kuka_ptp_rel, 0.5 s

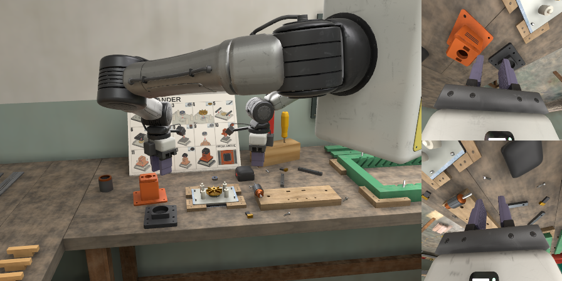R joints 78 24 -110 90 78 -65 27, 514 -94 98, 1 1 -100, 69 -73 0, 26. L joints 81 30 -110 73 90 -64 -36, 606 217 119, 0 0 -100, -99 -17 0, 32. Torso joints 486. Base. Camera -354 673 564, 79 -53 -32, -56 -83 -2

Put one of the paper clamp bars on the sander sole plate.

R: PTP_REL {A1 -0.12, A2 18.00, A3 -1.64, A4 6.46, A5 -1.59, A6 3.48, A7 3.83}
L: PTP_REL {A1 0.05, A2 0.02, A3 0.01, A4 0.02, A5 0.02, A6 -0.04, A7 -0.02}
